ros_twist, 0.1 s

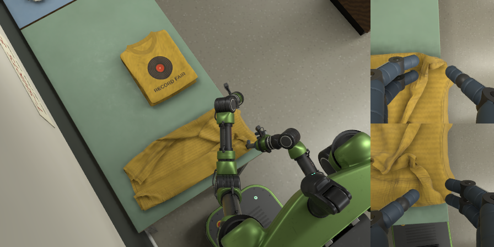R 370 -171 898, 47 -3 -88, -6 -100 0, 34, tips 0 -26 145, 12 25 146, -12 25 146. L 592 -189 899, 34 -7 -94, -20 -98 0, 35, tips 0 27 145, 12 -26 147, -12 -26 147. Base. Camera 155 356 2715, 24 -16 -96, -59 -81 -1

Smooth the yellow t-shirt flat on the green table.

right_twist: {linear: {x: -0.004, y: 0.001, z: -0.041}, angular: {x: 0.03, y: 0.44, z: 0.00}}
right_gripper: {position: 0.034}
right_thumb: {thumb_x: 0.000, thumb_y: 0.000, thumb_z: 0.000}
right_index: {index_x: 0.000, index_y: 0.000, index_z: 0.000}
right_middle: {middle_x: 0.000, middle_y: 0.000, middle_z: 0.000}
left_twist: {linear: {x: 0.005, y: 0.000, z: -0.041}, angular: {x: 0.05, y: 0.24, z: 0.00}}
left_gripper: {position: 0.036}
left_thumb: {thumb_x: 0.000, thumb_y: 0.000, thumb_z: 0.000}
left_index: {index_x: 0.000, index_y: 0.000, index_z: 0.000}
left_middle: {middle_x: 0.000, middle_y: 0.000, middle_z: 0.000}
cmd_vel: {linear: {x: 0.000, y: 0.000}, angular: {z: 0.00}}
